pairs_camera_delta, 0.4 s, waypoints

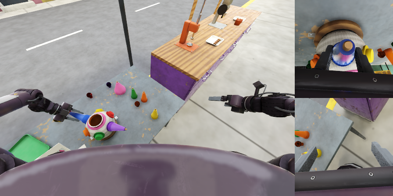R 399 21 545, -26 -3 96, 92 28 26, 110. L -470 129 680, 58 45 68, 35 -89 29, 44. Base. Head 0 57. Camera 1560, 0 -54 -84

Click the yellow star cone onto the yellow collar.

R: position x=-1 y=+0 z=+0 | L: position x=-3 y=+0 z=+0 rotation rx=+0.0 ry=-0.2 rz=+0.1 grip=+22 | base forward=+0 left=+0 turn_left=+0.0
